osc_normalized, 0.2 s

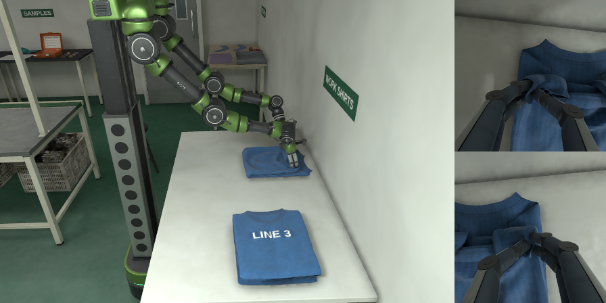R 714 -110 62, 26 0 -97, 0 -100 0, 0, tips 0 -8 144, 12 6 146, -12 5 147. L 712 96 62, 26 0 -97, -1 -100 0, 0, tips 0 8 144, 12 -5 148, -12 -4 146. Base. Camera 373 -1507 927, 1 87 -49, 100 -2 -3

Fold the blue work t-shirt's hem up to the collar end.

[-0.003, 0.001, 0.003, 0.000, 0.000, 0.000, 1.00, 0.000, 0.000, 0.000, 0.000, 0.000, 0.000, 0.000, 0.000, 0.000, -0.002, 0.000, 0.005, 0.000, 0.000, 0.000, 1.00, 0.000, 0.000, 0.000, 0.000, 0.000, 0.000, 0.000, 0.000, 0.000, 0.000, 0.000, 0.000]
